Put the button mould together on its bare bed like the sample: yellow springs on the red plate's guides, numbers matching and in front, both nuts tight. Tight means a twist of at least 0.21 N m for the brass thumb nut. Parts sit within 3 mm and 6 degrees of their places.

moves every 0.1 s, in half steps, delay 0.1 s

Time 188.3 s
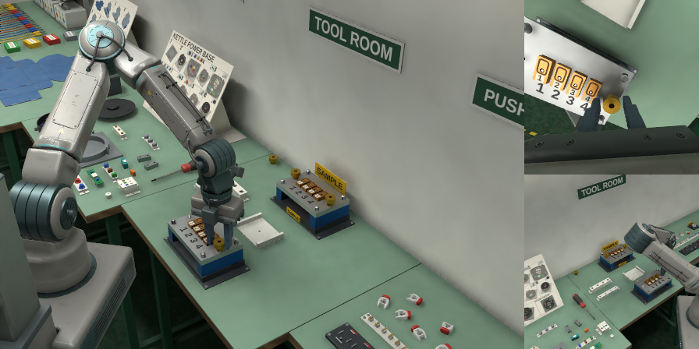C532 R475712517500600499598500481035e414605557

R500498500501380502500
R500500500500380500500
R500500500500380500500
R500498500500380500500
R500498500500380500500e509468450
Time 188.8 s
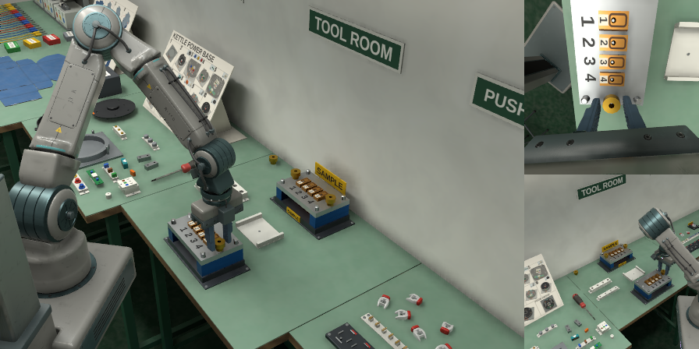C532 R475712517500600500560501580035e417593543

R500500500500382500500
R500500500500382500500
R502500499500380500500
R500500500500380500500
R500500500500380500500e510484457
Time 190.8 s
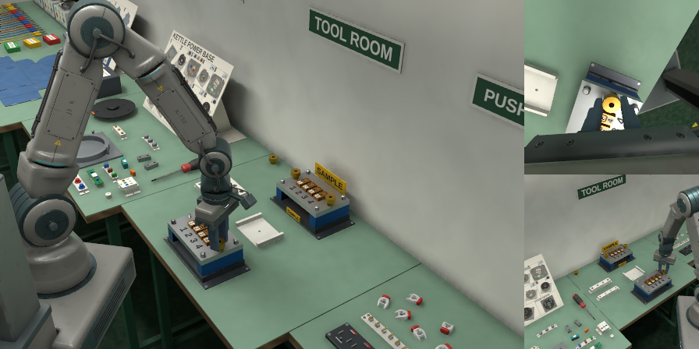C532 R475712516499600499437499422027e425582513

R500500500500614500500
R500500500500614500500
R500500500500614500500
R500500500500614500500e489510541
R500500500500614500500
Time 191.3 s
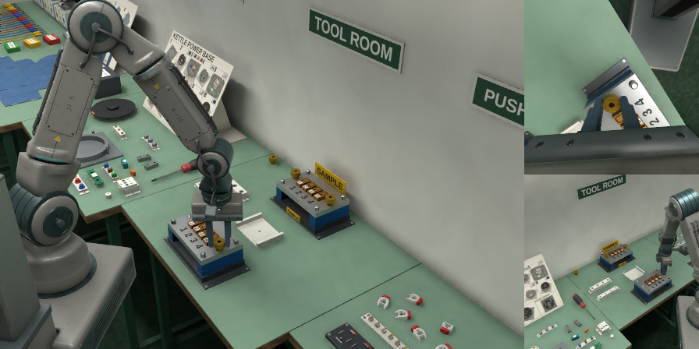C532 R475712516499600500402499518027e422584522

R500500500498616501500
R500500500498616501500
R500500500498614501500e487520548
R500500500500614500500
R500500500499614498500
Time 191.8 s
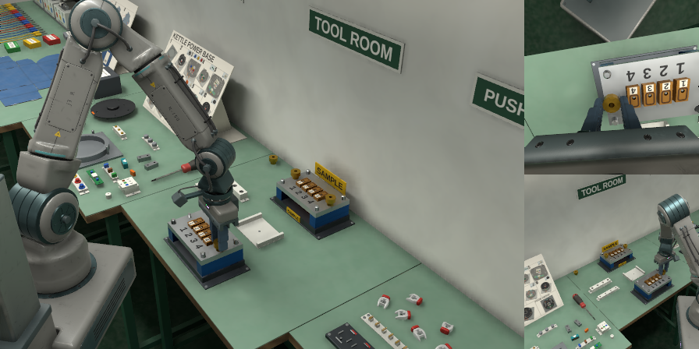C532 R475712516499600500469500595027e419588534

R500500500499614498500e486528558
R500500500498614501500
R498500501498614501500
R498500501498614501500
R498500501498614501500e487544555
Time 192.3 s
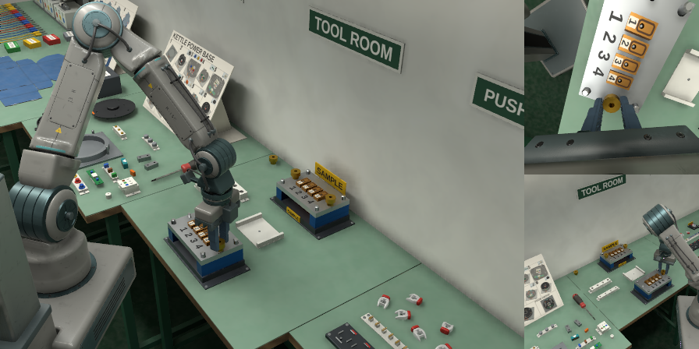C532 R475712516500600500569500573027e416597548

R500500500498614501500
R500500500498614501500
R500500500498614501500e492550549
R500500500498606501500
R500500500500568500500
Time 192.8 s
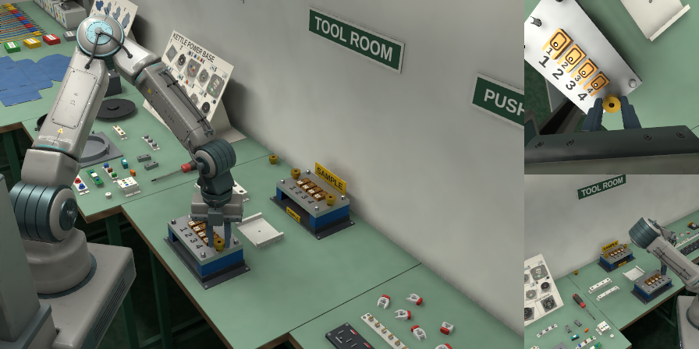C532 R475712516499600500597501475027e414609560

hold
hold
hold
R500500500498532501500
R500500500498564501500e495530525
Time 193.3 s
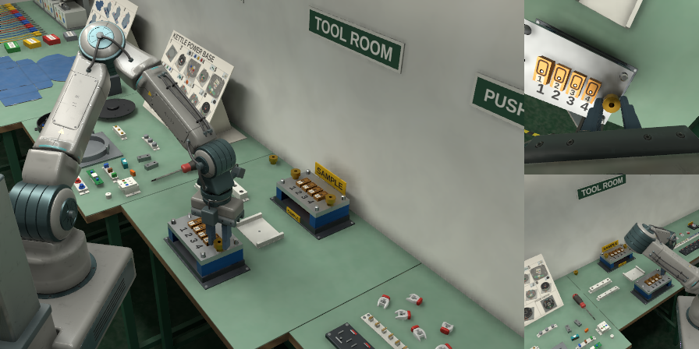C532 R475712516499600500589500454027e413611562

R500500500499578498500
R500500500499572498500
R500500500500544500500
R500500500500518500500
hold
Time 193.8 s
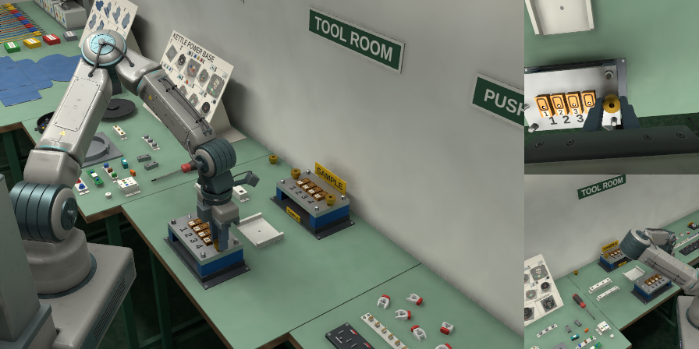C532 R475712517499600499553500415025e413616566

hold
R497500499500502500513
hold
hold
R500500500500502500500
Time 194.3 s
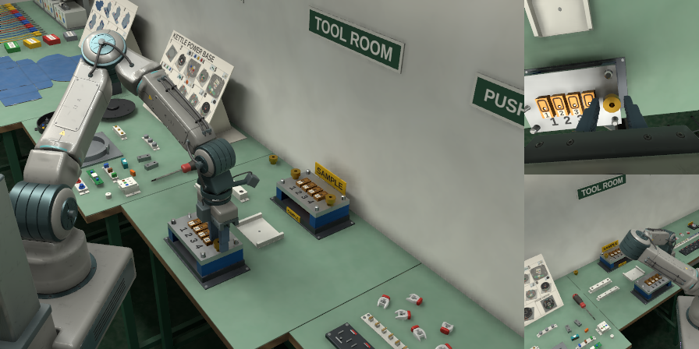C532 R475712517499600499552500415038e413616566

hold
hold
R500488500
R503478505500496500500
R509476530498478501500e479494502
R516480559498456504500e473498506
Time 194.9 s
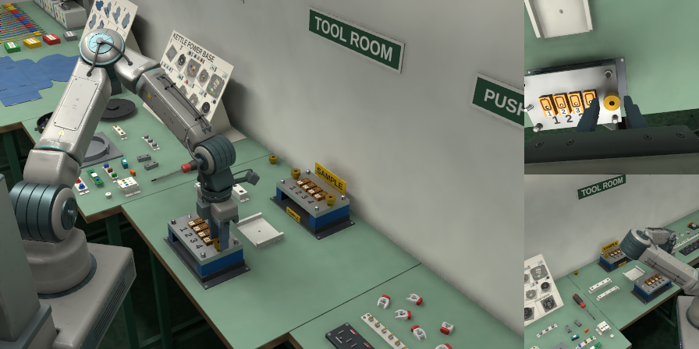C532 R476709518499600499554500416038e410615566

R521488585496438505500e472502509
R524498600496426505506
R526504606493422505500
R528506605492422503500
R529508603494420502500e493518512
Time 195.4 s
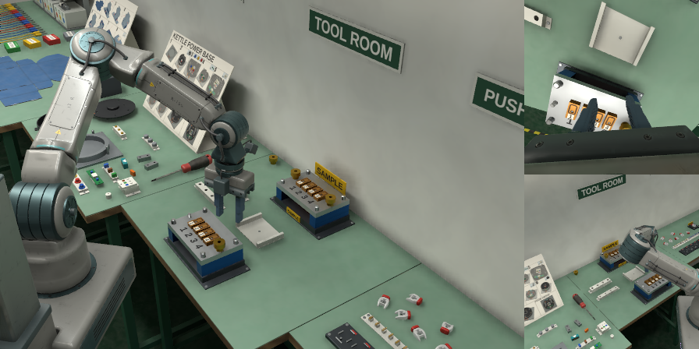C532 R482708542497600492594500465044e404617568

R531510605494420502500e497522514
R531512605493422500500e502522513
R531512605494422499500e505522511
R531514605496422498500e508524512
R532514607495422496500
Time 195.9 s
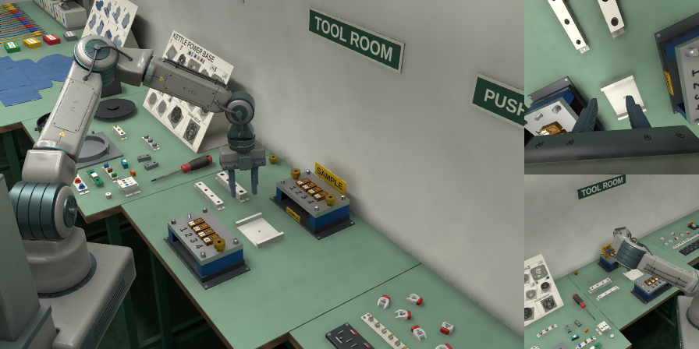C532 R490711571504599486593501538044e405623572

R532514607497422495500
R532514607497422495500
R532514607497424492500
R533516608499424491500
R531518610500422493500e532536507
